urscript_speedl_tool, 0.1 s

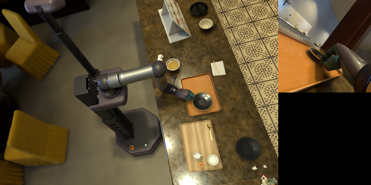R 83 1503 629, 65 69 -33, 62 -73 -31, 0, tips 15 38 124, 22 50 125, 7 51 123, -10 43 56, -22 42 51. Base. Camera 1532, -19 89 42, 98 21 0

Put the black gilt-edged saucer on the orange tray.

speedl(in_tool([0.000, 0.000, 0.000, 0.00, 0.00, 0.00]), a=5)
rq_move(255)
set_thumb([-0.005, -0.101, 0.035])
set_index([0.006, 0.051, 0.020])
set_middle([0.005, 0.050, 0.020])
set_ring([0.000, 0.000, 0.000])
set_little([0.000, 0.000, 0.000])
set_base([0.000, 0.000, 0.00])
